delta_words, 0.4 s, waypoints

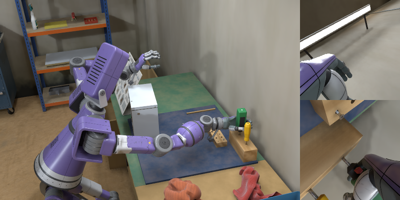R 443 1018 1460, 86 -4 -51, 50 22 84, 28, tips 13 28 123, 20 71 124, 2 69 124, -13 68 122. L -2 772 1817, 100 5 3, -6 93 36, 54, tips 15 -12 124, 21 -81 125, 4 -81 125, -13 -82 122. Base. Camera 1999, -3 49 87, 100 6 0

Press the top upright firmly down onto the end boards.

R right 0 ccw 1 open 19t502488502i502511502m502509502r500511500 L right 1 tipaway 0t500501500i500500500m500500500r500499500 B500501500
